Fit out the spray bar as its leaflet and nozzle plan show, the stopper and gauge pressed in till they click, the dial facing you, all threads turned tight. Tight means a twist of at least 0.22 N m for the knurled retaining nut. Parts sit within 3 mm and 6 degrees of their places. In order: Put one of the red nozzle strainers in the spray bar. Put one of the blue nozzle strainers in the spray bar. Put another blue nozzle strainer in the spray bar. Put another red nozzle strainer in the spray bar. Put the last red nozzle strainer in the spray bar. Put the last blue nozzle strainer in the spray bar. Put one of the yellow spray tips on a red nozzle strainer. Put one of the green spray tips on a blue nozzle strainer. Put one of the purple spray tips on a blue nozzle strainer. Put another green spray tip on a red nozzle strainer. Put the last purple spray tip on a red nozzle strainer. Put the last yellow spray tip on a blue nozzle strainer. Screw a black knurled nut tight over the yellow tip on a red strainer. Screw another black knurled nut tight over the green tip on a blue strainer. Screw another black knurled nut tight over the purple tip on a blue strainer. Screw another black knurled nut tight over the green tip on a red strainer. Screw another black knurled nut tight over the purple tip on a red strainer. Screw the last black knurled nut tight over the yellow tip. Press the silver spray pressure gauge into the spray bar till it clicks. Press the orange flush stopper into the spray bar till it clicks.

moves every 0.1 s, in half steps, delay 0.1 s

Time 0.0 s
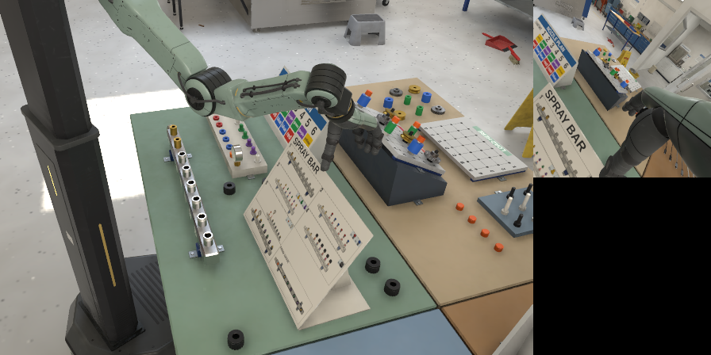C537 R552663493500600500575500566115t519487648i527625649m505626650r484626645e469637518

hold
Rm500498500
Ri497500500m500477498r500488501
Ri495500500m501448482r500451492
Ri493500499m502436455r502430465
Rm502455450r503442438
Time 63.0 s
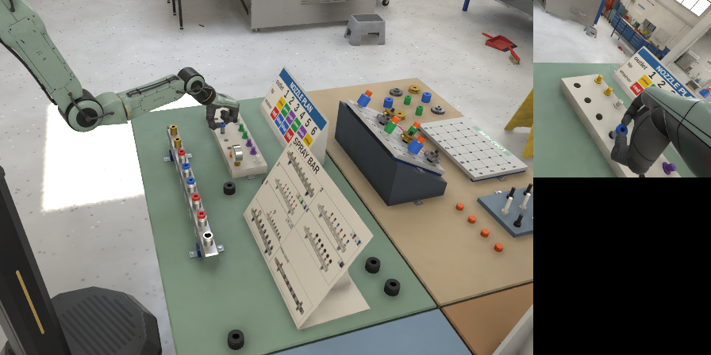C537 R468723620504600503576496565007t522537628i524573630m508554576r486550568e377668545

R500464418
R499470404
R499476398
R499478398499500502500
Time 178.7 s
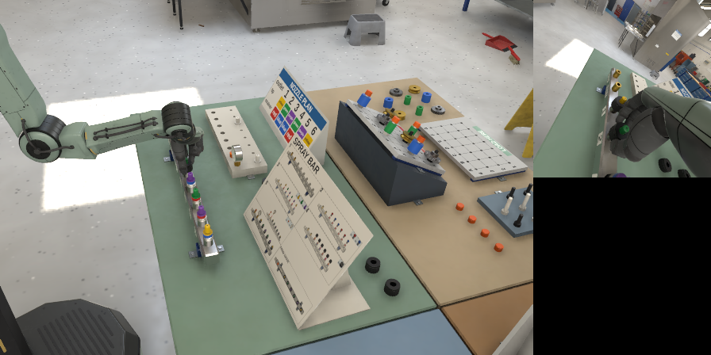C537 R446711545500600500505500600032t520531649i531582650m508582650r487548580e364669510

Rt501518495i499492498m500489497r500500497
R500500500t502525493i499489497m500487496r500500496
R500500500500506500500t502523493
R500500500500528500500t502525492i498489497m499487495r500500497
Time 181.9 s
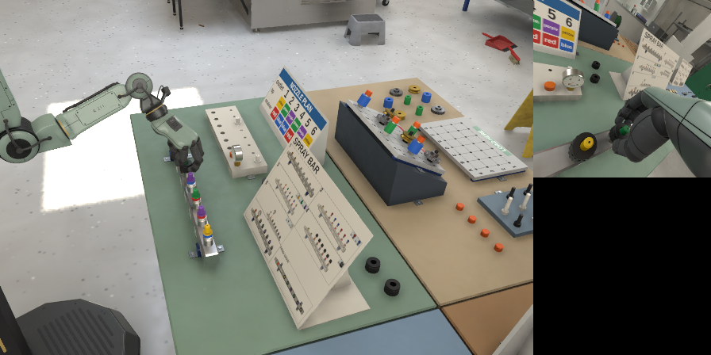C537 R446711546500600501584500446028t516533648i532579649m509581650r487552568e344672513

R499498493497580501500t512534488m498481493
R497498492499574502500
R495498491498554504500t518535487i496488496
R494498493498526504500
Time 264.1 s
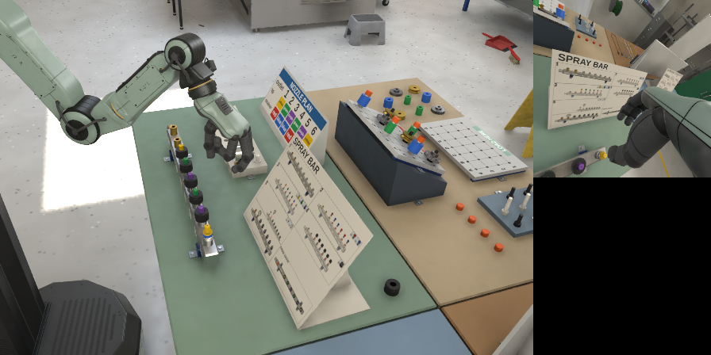C537 R481662487484599496587512452054t519519649i531593650m508593650r487548580e393656512

R516466498498514504500
R508482497499508502500
R503492499
hold
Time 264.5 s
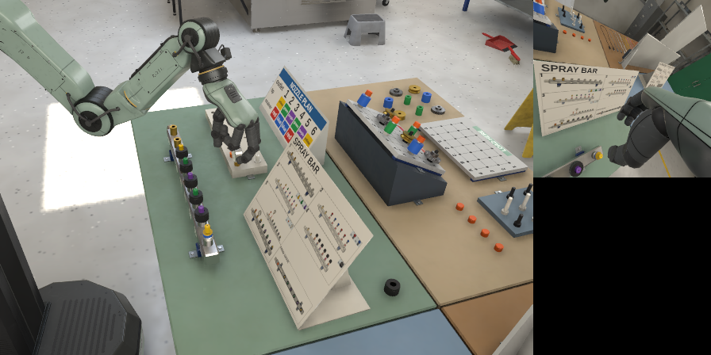C537 R484656486481598497582514444054t519519649i531593650m508593650r487548580e401649512

R500500500
hold
B503500499
B509500498
B517500497
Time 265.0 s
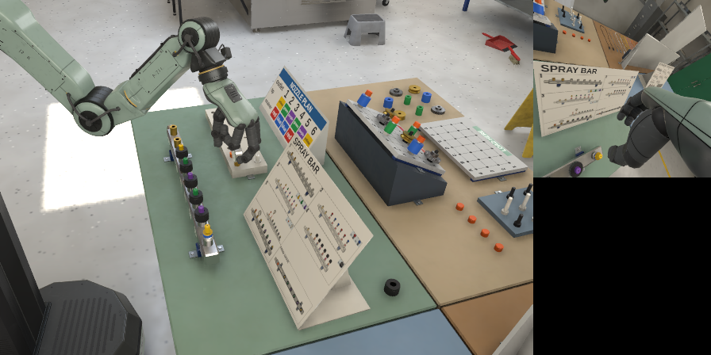C537 R484656486481598497582514444054t519519649i531593650m508593650r487548580e402649512

B525500495
B533500493
B540500492
B546500491
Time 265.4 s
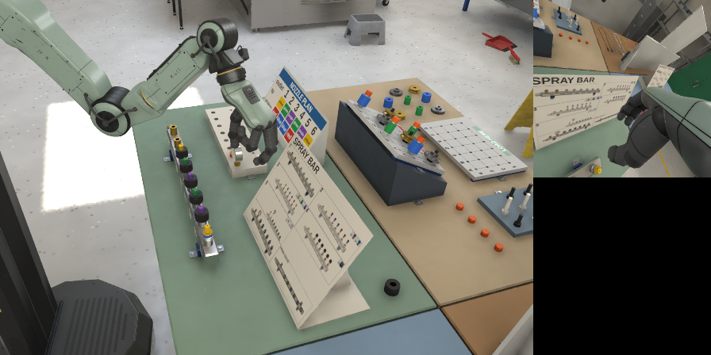C537 R496656485481598497581514443054t519519649i531593650m508593650r487548580e412649512

B552499489
B556499488
B558499490
B560499490
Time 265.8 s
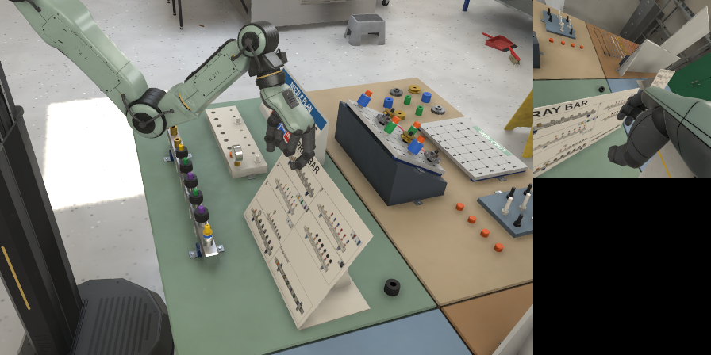C537 R518656482481598498579514440054t519519649i531593650m508593650r487548580e434649512

B562499488
B562499488
B560499489
B557500490
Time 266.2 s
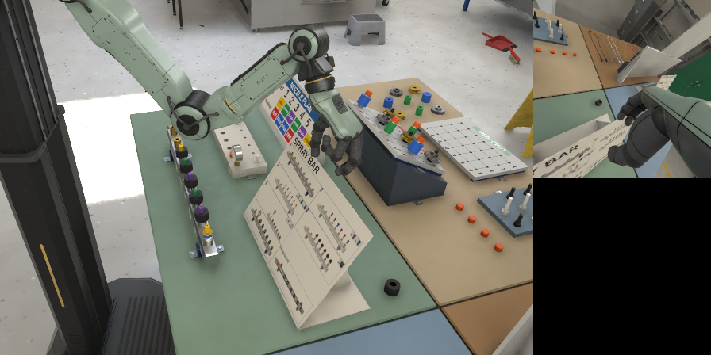C537 R543656477481598499577514437054t519519649i531593650m508593650r487548580e460649510

B554500490
B549500489
B543500491
B537500493
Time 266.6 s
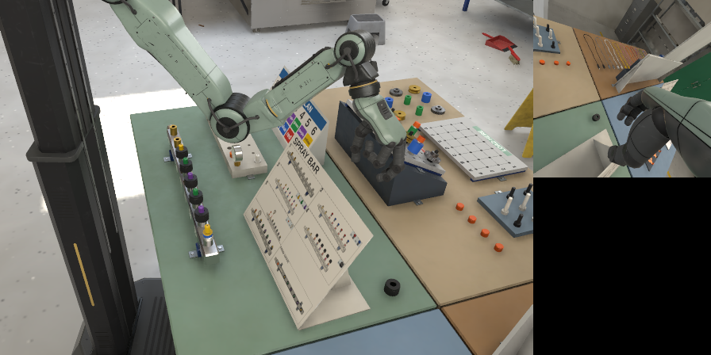C537 R565656473481598499575514435054t519519649i531593650m508593650r487548580e484649509

B530500493
B523500495
R496498500500500500500 B514500497
B506500499
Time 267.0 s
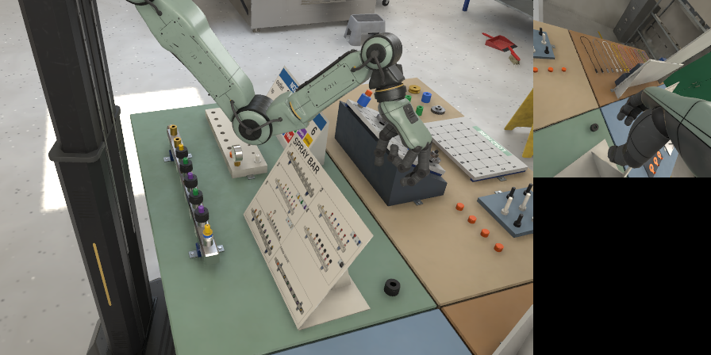C537 R577656470481598500574514434054t519519649i531593650m508593650r487548580e497649507

hold
hold
hold
hold
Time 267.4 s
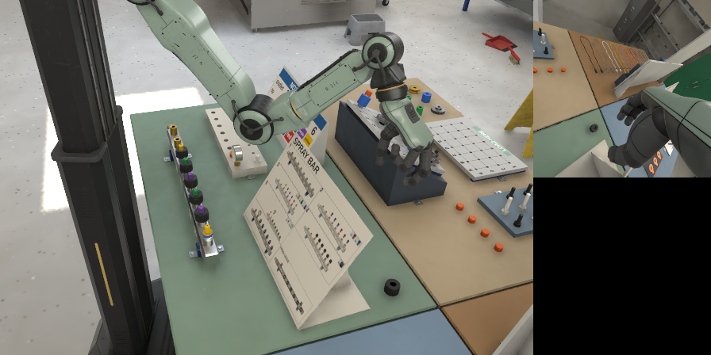C537 R576656470481598500574514434054t519519649i531593650m508593650r487548580e499649507

hold
hold
hold
R500512496500502500500
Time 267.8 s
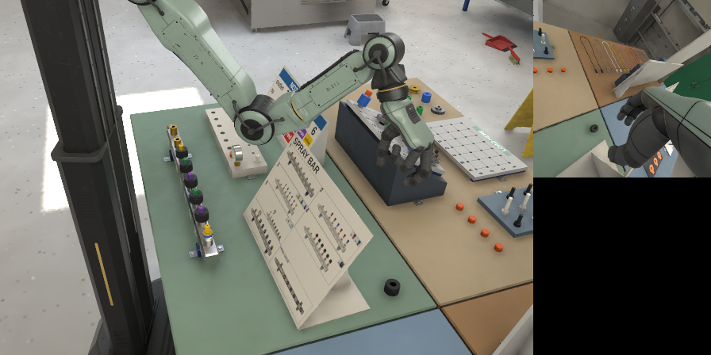C537 R577656470481598500574514434054t519519649i531593650m508593650r487548580e499649507

R506528492500506500500
R511550485499512502500
R514566478499516502500
R514580471499518502500
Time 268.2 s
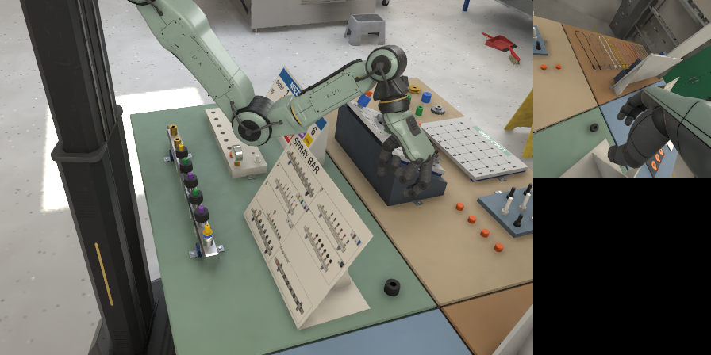C537 R578664468479598501569515429054t519519649i531593650m508593650r487548580e498650507

R515588469499520502500
R517590470499522502500
R517590470497522501500
R516592472497520501500
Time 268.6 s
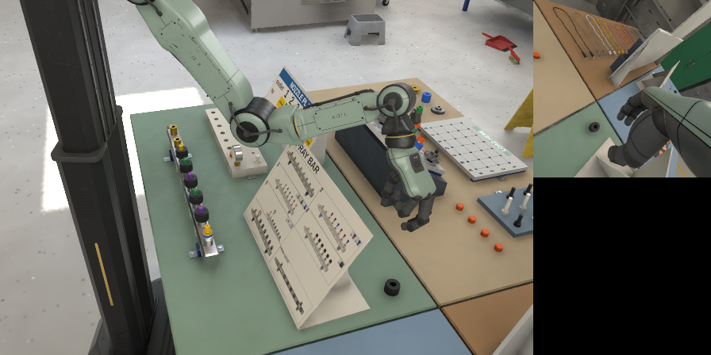C537 R582683461477597505557517419054t519519649i531593650m508593650r487548580e497651506

R516592472498520499500
R516590472498520499500
R513590473498520499500
R512584477498516499500
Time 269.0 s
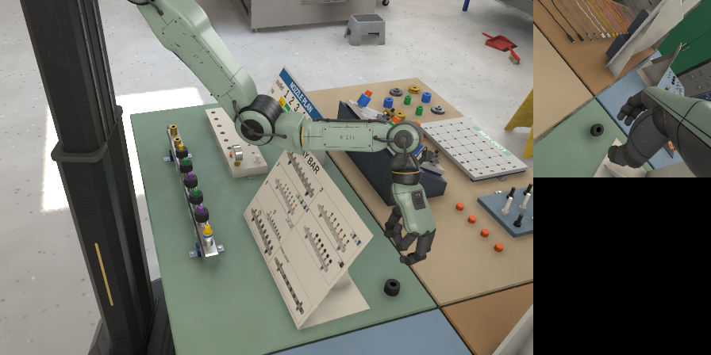C537 R585704455476597508543518412054t519519649i531593650m508593650r487548580e500648505

R508578480499514497500
R505560487
R502542494499504497500
R501526498
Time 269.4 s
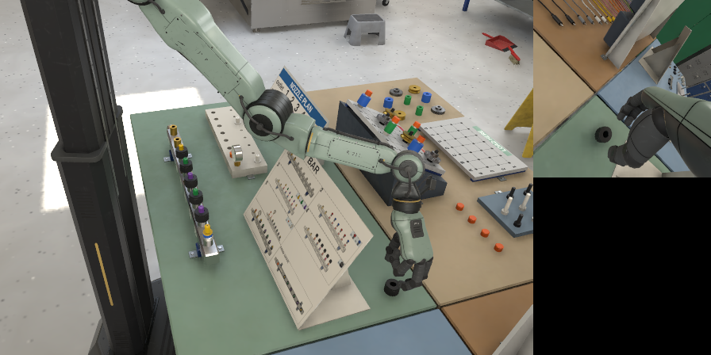C537 R586719452477597510536518408054t519519649i531593650m508593650r487548580e505643502

R500514500
R502504501498500499500
hold
hold
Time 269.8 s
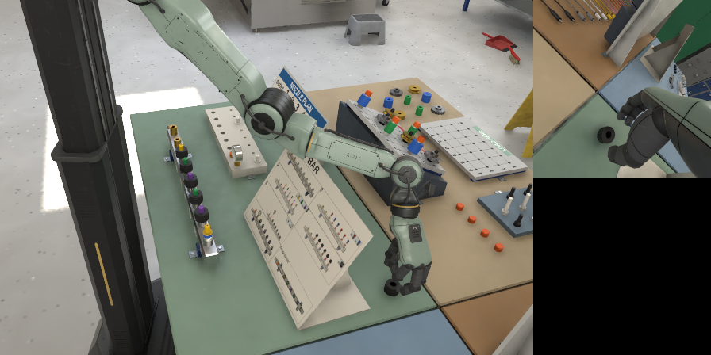C537 R587722452478597509535517408054t519519649i531593650m508593650r487548580e506641501

R500500500
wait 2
R500512504
R501526507
R501536507
R501540503
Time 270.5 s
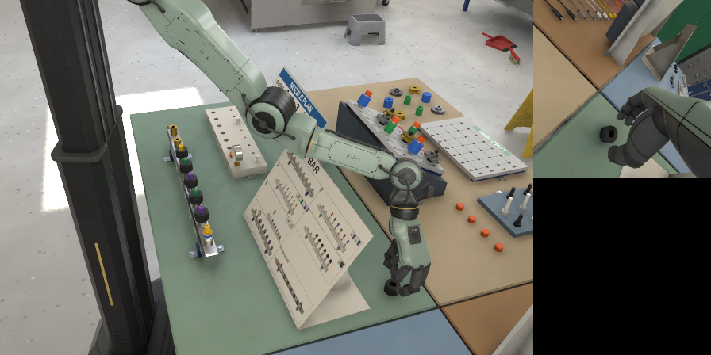C537 R587725452478597509535517408054t519519649i531593650m508593650r487548580e507640501

R500534500
R500524500t500503500i500498500m500498500
R500516500t500506500i500495500m500495500
R500508500
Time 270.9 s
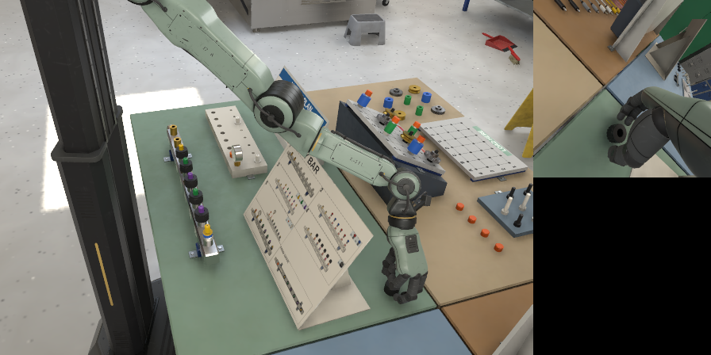C537 R587732453477597509535517408053t519520648i531592650m508593650r487548580e511635500

R500502500t500504500i500495500m500495500
Rt500503500i500495500m500495500
Rt500503500i500495500m500495500
Rt500503500i500495500m501495500
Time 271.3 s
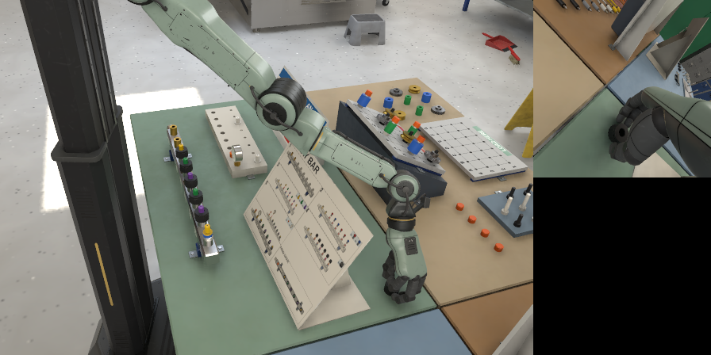C537 R587733453478597509535517408041t520526649i531586650m508586650r487548580e512634500

Rt500504500i500495500m501495500
Rt500504500i500495500m500495500
Rt500499500i500495500m500495500
Rt500506499i499497499m500497499
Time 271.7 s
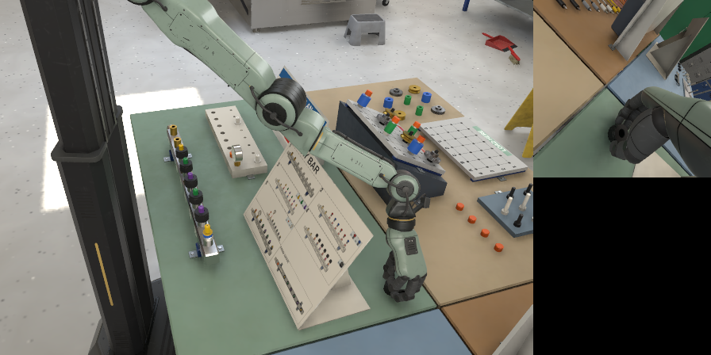C537 R587733453478597509535517408032t520529649i531580650m508580650r487548580e512634500

Rt501519496i499493498m500493497r500501497
Rt503531491i498489496m499489495r500500496
Rt503532490i498486496m499487494
Rt503532490i498484496m499484494r500500497
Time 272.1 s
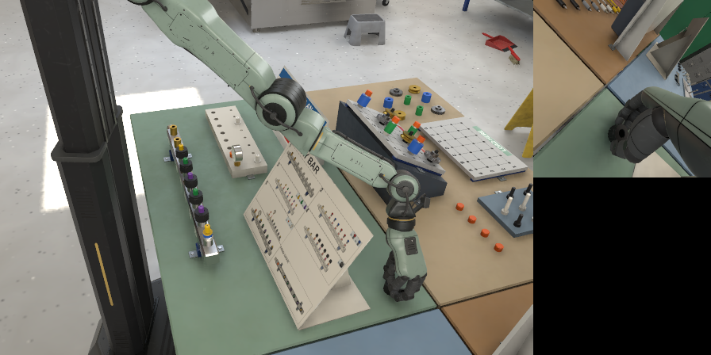C537 R587733453478597509535517408029t519531648i531579650m508579650r487549577e512634500

Rt503531490i498484495r500500497
Rr500500497
Rr500501497
Rr500501497
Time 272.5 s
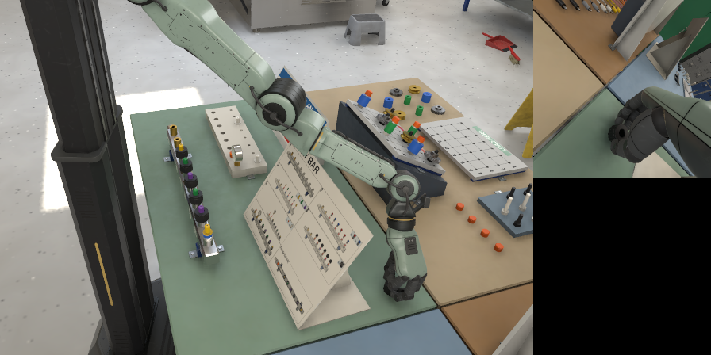C537 R587733453478597509535517408028t519531649i531578650m508579650r487548573e512634500

hold
R500492500r500501497
R499482497
R499462487502496501500
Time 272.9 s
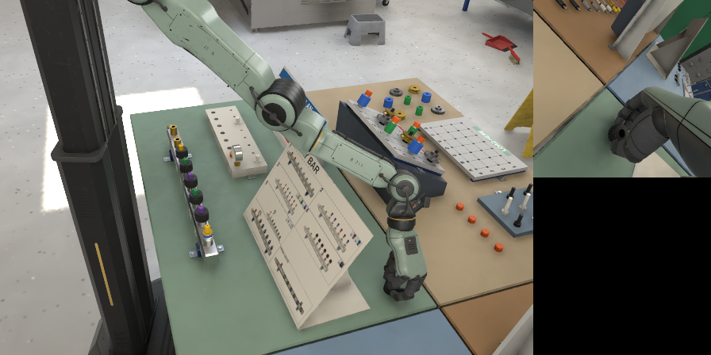C537 R587733453478597509535517408028t519531649i531578650m508579650r487550570e511635500

R497446471506492502500r500502499
R494440448508484506500
R490442426512478507500
R483446417512474507500
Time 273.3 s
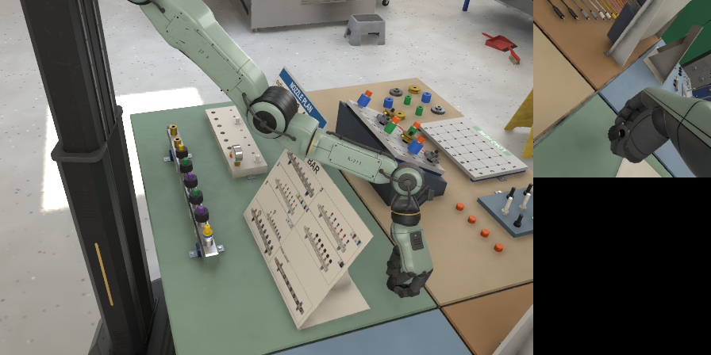C537 R586722446475596510541520411028t519531649i531578650m508579650r487552568e507638497

R474450418511472505500
R462452424508470501500
R452454428507468499500
R442462437505466498500
